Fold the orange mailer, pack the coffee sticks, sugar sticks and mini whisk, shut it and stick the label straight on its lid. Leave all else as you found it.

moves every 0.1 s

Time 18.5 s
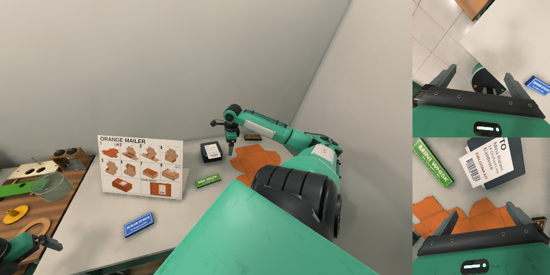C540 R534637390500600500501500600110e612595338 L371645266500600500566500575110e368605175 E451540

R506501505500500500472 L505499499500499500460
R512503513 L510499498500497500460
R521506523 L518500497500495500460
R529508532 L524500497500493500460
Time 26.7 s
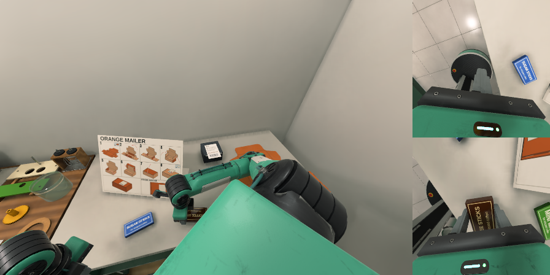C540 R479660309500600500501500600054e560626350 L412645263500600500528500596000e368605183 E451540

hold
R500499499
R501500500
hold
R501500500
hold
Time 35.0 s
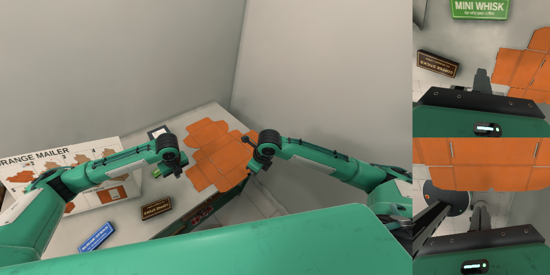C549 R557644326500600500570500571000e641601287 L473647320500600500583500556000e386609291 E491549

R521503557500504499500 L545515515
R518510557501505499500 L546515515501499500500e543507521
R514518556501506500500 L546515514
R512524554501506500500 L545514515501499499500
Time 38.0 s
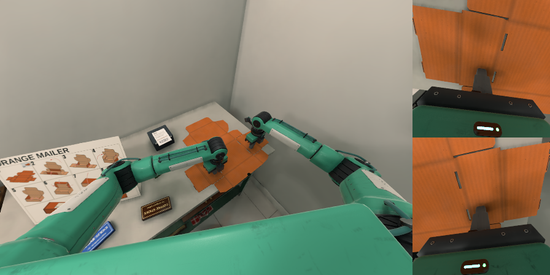C549 R571666376500600500582500558000e626608301 L513668334500600501582499557000e425617304 E491549

R483503503 L482503504
R477503505500501500500 L475503507
R475503505 L472503508500501500500
R475503504 L474503508
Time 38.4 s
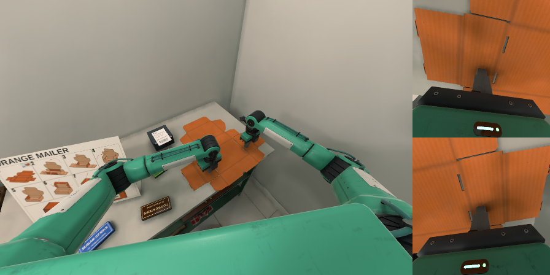C549 R563666378500600500582500557000e621610305 L505668337501600501582499557000e418616302 E491549

R482503503 L480503506
R487503501 L486503504500500501500
R493502500500501500500 L491502502
R496499501 L493499501
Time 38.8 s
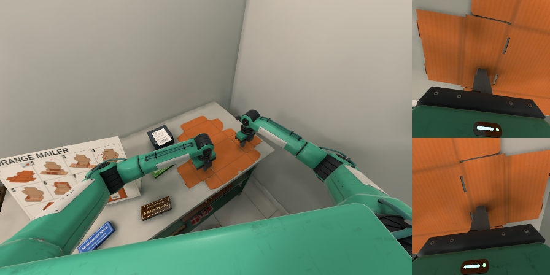C549 R558666379500600501583500556000e617612307 L500668339500600500583499556000e414616302 E491549

R497489508 L489489504
R497480518 L482479508e487486505
R495482529 L473483513
R494493535 L466494517
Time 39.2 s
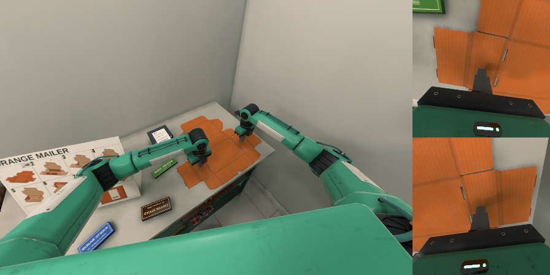C549 R556661387500600500583500556000e613609311 L492662342500600501583500556000e408611302 E491549

R493499539 L463500519
R494501540 L463501519
R494501539 L464501518
R494501535 L467500516
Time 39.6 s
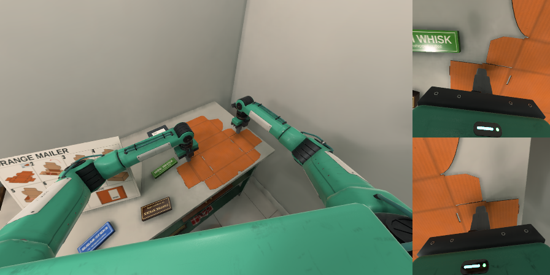C549 R554661404499600500583501556000e599606321 L476663351500600500583500556000e399609299 E491549

R496500526 L475500512
R498499516 L484500507
R499499507500499500500 L493500503
hold
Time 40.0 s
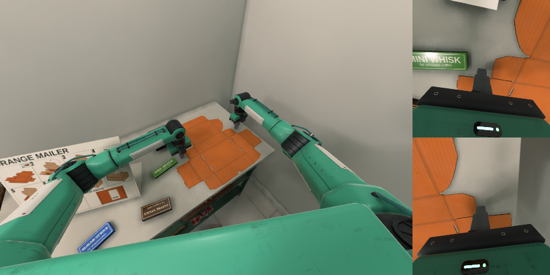C549 R553661413499600500583501556000e591603326 L469663355500600501583500556000e395607297 E491549

L500499499
hold
R500498499
R503498499501501499500
R505497499
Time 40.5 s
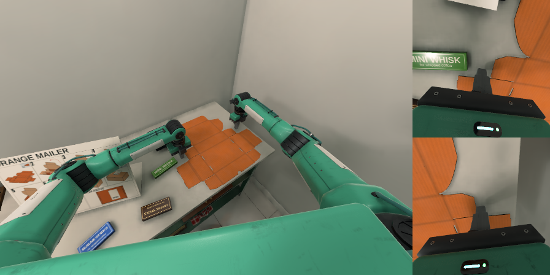C549 R554661413500600500583500556000e591602326 L469663355500600501583500556000e395607298 E491549

R506497498
R506499498500501500500 L501500499
R503507497 L505507500500501500500e507500504
R499515496 L509515501e512503505
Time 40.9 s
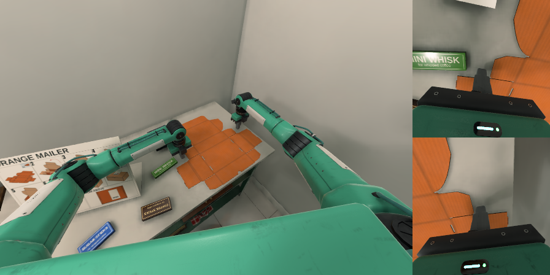C549 R556662413500600500583500555000e592603326 L470665355500600501583500556000e396607298 E491549

R496515496 L509514501
R496509496 L505509501500500500500
R496503496 L503503501
R494503495 L503502502
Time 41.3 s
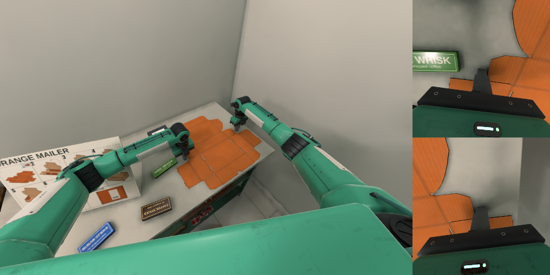C549 R555666412500600501583499555000e591605326 L472669356500600500583500556000e399609299 E491549

R494503495 L505503503
R494503496 L506502503
R493502495 L506502504
R492502495 L505501503
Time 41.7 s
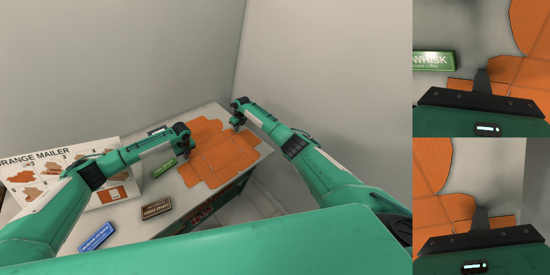C549 R554666412501600501584499555000e591605325 L474669357499600500583501556000e401609301 E491549

R493500495 L505500503
R493499495 L505499503
R493497496e498497503 L505497503
R493495496 L505495503
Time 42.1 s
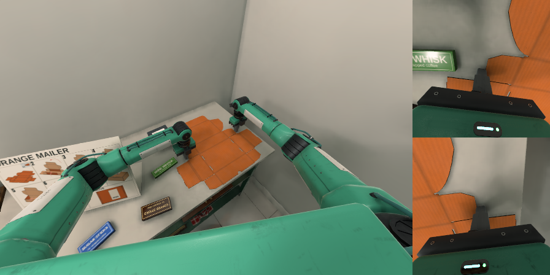C549 R554666411502600502584498555000e592605325 L474668357498600499583502556000e402608301 E491549

R493493496 L505492502
R493491495 L505490501
R492489494 L506488502
R491487494 L507486502
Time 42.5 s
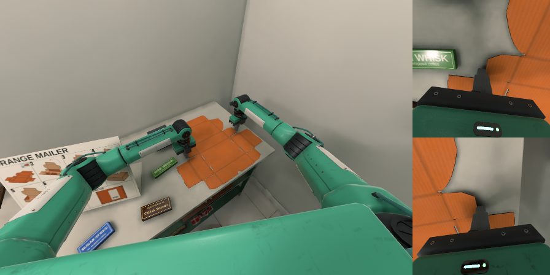C549 R553663411502600502584498555000e593604325 L474665357498600499583502556000e402607301 E491549

R490487494 L508485503
R490489495 L507488503
R498500499 L500499498
R505512504 L493510493
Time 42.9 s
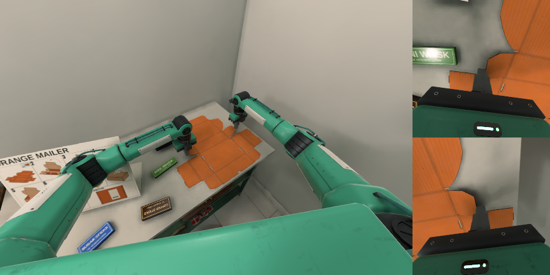C549 R552659411501600501583498555000e593603326 L475661358499600500583501556000e401606302 E491549

R506516504 L491515493
R504513502 L494514495
R502510500 L497511497e500501499
R501507498 L499507499
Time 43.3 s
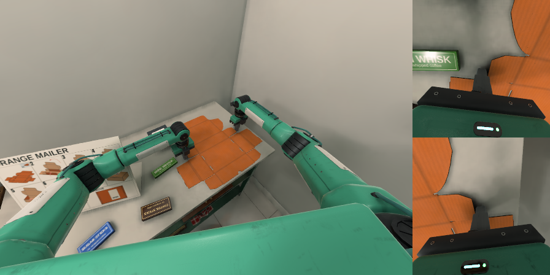C549 R554666412500600500583500555000e591604325 L472668356500600500583500556000e399608299 E491549

R499503497 L501503501
R497501496 L503501501
R495501496 L505500502
R495500496 L505500502
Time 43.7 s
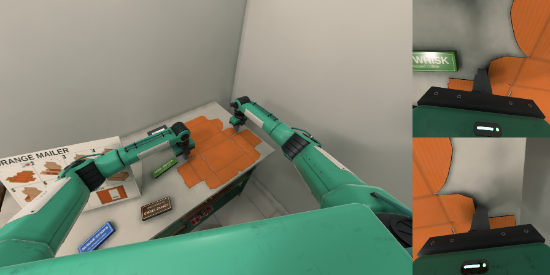C549 R554666412500600501584499555000e591605326 L473669357500600500583500556000e400609300 E491549

R495498496 L504498502
R495496496 L503496502
R495491496497500504500 L503491502503500495500
R495487496494500509500 L504486501506500491500
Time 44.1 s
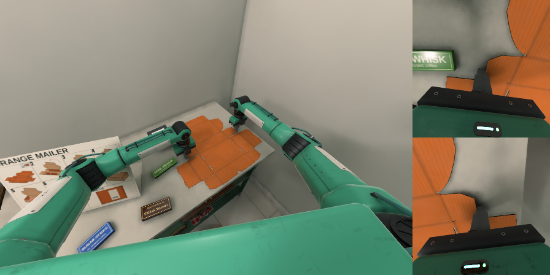C549 R553665411498600499584502555000e592604325 L474667357502600501583498556000e400608299 E491549

R493485496493499511500 L504484501508500489500
R492483495493499511500 L506483503508500489500
R490482492494500509500 L509483505506500491500
R488481490496500506500 L512482507504500493500
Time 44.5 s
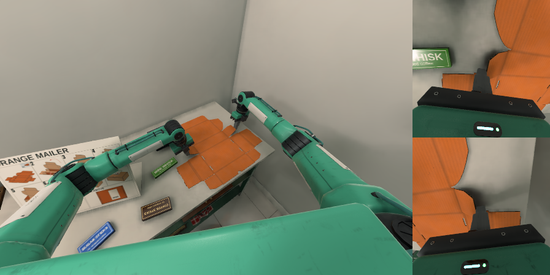C549 R550658409483598489582520554000e592603326 L477660359517598511581480555000e395609296 E491549

R484483489498500503500 L516483509
R482486487 L518486511
R479490485 L521491513
R478495484501500499500 L522496514500500501500
